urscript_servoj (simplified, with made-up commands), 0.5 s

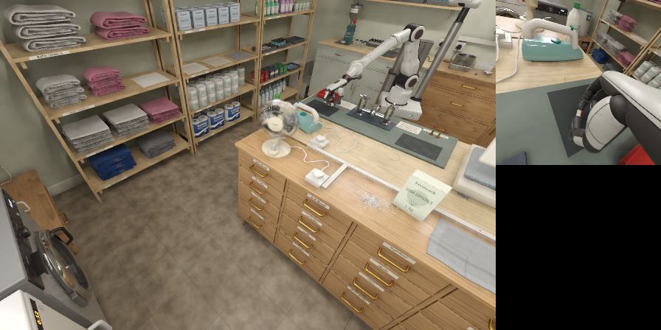R joints 50 17 108 18 17 -4, 526 -464 902, 27 13 -95, 44 -90 1, 4, tips 24 47 154, 25 83 157, 9 62 90, -14 58 80, -31 59 73. Torso joints 436. Base. Camera 2167 -401 1662, -69 -30 -66, -42 91 2
servoj([0.8810, 0.3035, 1.8902, 0.3063, 0.2971, -0.0780])
rq_move(248)
set_thumb([0.024, 0.047, 0.154])
set_index([0.025, 0.083, 0.157])
set_middle([0.009, 0.062, 0.090])
set_ring([-0.014, 0.058, 0.080])
set_little([-0.031, 0.059, 0.073])
set_torso([0.436])
set_base([0.000, 0.000, 0.0000])

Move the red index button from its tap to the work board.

servoj([0.6784, 0.2294, 1.7907, -0.3110, 0.5450, 0.3245])
rq_move(255)
set_thumb([0.025, 0.053, 0.152])
set_index([0.027, 0.077, 0.154])
set_middle([0.009, 0.063, 0.089])
set_ring([-0.015, 0.061, 0.079])
set_little([-0.030, 0.059, 0.072])
